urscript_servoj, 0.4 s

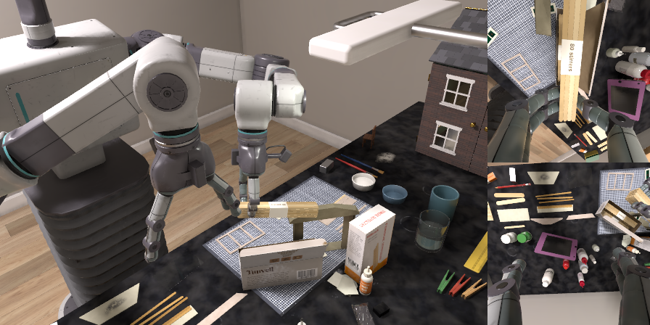R joints 97 4 -61 67 75 -116 -31, 668 -15 349, 0 0 -100, 0 100 0, 126, tips 0 -75 146, 12 74 147, -12 74 147. L joints 78 50 -61 98 -98 92 10, 562 183 209, 9 -19 -98, 83 -53 18, 18, tips 0 16 144, 12 -19 146, -12 -19 146. Torso joints 220. Camera 1075 -227 752, -66 52 -55, 65 76 -7
servoj([1.6888, 0.0726, -1.0568, 1.1643, 1.3103, -2.0193, -0.5493]) # right
rq_move(0) # right
set_thumb([0.000, -0.075, 0.146]) # right
set_index([0.012, 0.074, 0.147]) # right
set_middle([-0.012, 0.074, 0.147]) # right
servoj([1.3553, 0.8670, -1.0703, 1.7027, -1.7127, 1.6003, 0.1783]) # left
rq_move(218) # left
set_thumb([0.000, 0.016, 0.144]) # left
set_index([0.012, -0.019, 0.146]) # left
set_middle([-0.012, -0.019, 0.146]) # left
set_torso([0.220])

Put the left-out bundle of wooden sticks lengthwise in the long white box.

servoj([1.6886, 0.0728, -1.0563, 1.1662, 1.3106, -2.0198, -0.5476]) # right
servoj([1.2886, 0.8187, -1.0821, 1.6075, -1.7028, 1.5180, 0.1264]) # left
rq_move(248) # left
set_thumb([0.000, -0.003, 0.136]) # left
set_index([0.012, -0.001, 0.138]) # left
set_middle([-0.012, -0.001, 0.139]) # left
